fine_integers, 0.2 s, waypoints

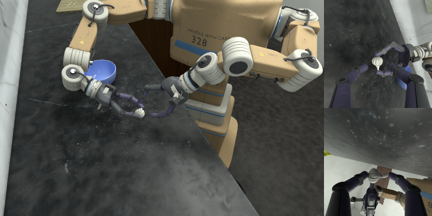R 509 -161 894, -13 88 -45, -93 -27 -26, 46, tips 0 -31 146, 0 31 147. L 505 -124 923, 29 -71 -64, -4 -68 74, 48, tips 0 33 146, 0 -32 147. Camera 900 97 1401, -63 -27 -73, -38 92 -2
50910,-16131,89395,-18202,11541,8626,4611,0,-3142,14572,0,3129,14651,50478,-12372,92299,22878,1029,3586,4788,0,3285,14633,0,-3163,14686

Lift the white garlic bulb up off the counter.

50887,-16000,89321,-18370,11265,8438,3140,0,-2769,14508,0,2537,14568,50398,-12395,92259,23106,823,3764,4867,0,3292,14631,0,-3251,14676
